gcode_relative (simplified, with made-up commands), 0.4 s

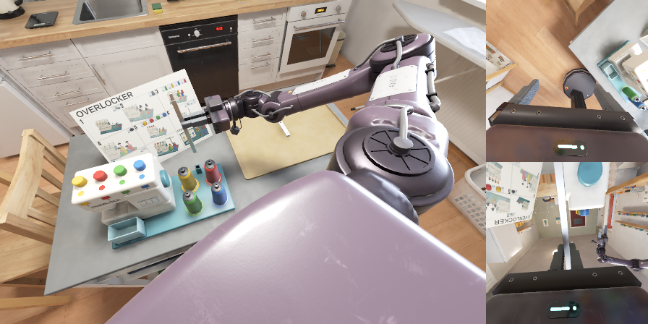R 509 -209 302, 42 91 -3, -91 42 0, 11. L 466 383 397, -4 0 -100, 29 -96 -1, 110. Base. Head -44 57. Camera 104 -49 718, 39 -38 -84, -70 -72 0

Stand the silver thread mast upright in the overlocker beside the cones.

T1 G91 G1 X1.6 Y4.8 Z-71.4 A1.4 B-0.7 C0.3 S0.0
T2 G91 G1 X0.2 Y-0.3 Z0.0
